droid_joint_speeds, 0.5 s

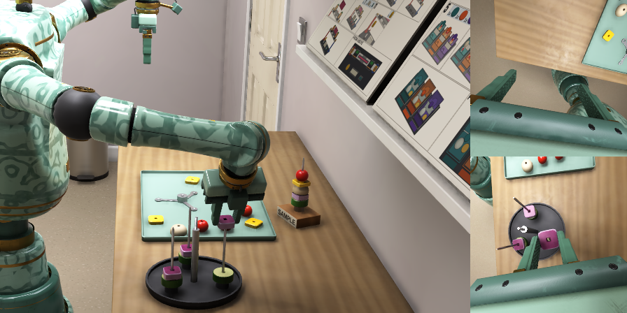R joints 101 64 -104 60 -91 108 -140, 491 -469 165, -6 46 -89, 99 15 1, 32. L joints 108 75 -75 124 164 -142 108, 348 342 302, 0 0 -100, 0 -100 0, 110. Torso joints 355. Base. Camera 312 -1795 771, 13 93 -34, 99 -12 5

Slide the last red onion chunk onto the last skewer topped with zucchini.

[-0.04, 0.00, 0.01, -0.01, 0.02, -0.04, 0.00, 0.80, 0.00, 0.00, 0.00, 0.00, 0.00, 0.00, 0.00, 0.00, 0.000, 0.000, 0.000, 0.000]
